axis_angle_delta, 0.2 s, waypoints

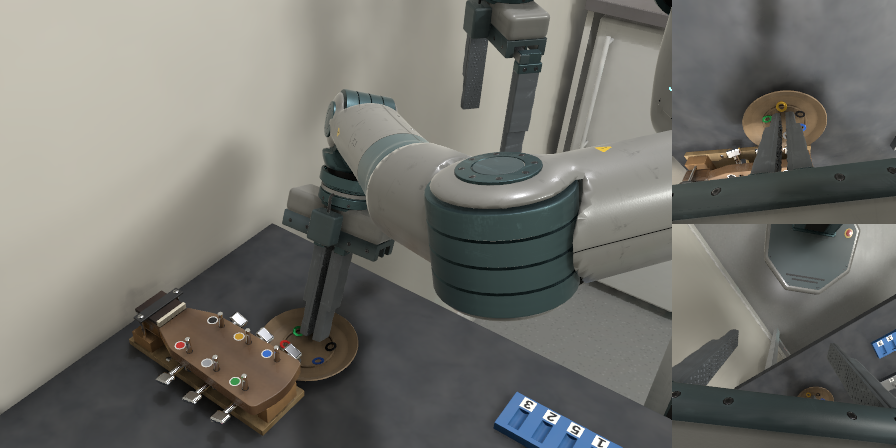R 344 -112 215, 0 0 -100, 0 100 0, 128. L 593 15 25, 26 26 -93, -72 70 0, 7. Camera 693 636 654, -16 -79 -60, -98 19 0

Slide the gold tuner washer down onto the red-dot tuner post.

right position: 0.0 0.0 0.0; rotation: 0.14 -0.99 0.01 0.1
left position: -0.1 -0.2 -0.1; rotation: -0.07 -0.42 -0.91 0.2; gripper: 0.9
